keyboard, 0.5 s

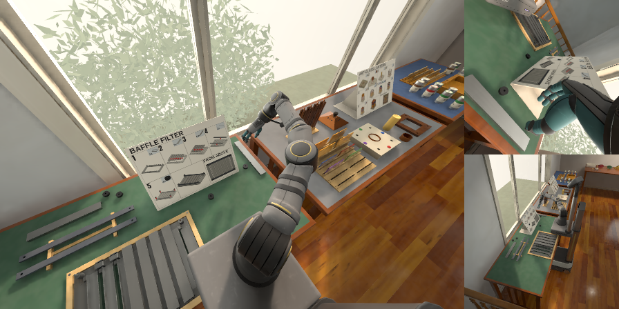R 93 591 610, -10 98 18, -86 0 -51, 43, tips 13 11 105, 18 67 105, 3 67 105. Base. Camera 743, 0 76 65, 100 0 0

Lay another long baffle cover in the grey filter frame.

> a1 f75
